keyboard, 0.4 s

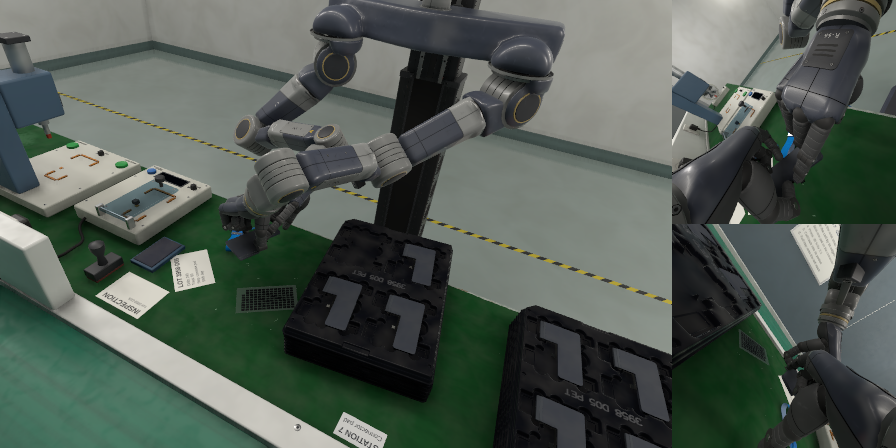R -82 511 651, -44 85 -29, -25 -43 -87, 72, tips 15 -12 123, 15 106 123, 6 44 74, -10 40 66, -22 39 59. L -130 504 601, -7 100 -4, 62 1 -78, 19, tips 17 -23 107, 17 -69 108, 6 -45 63, -10 -43 56, -22 -41 51. Camera 563, 5 60 80, 100 -9 0

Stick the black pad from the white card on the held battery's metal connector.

R> f2 L> x15
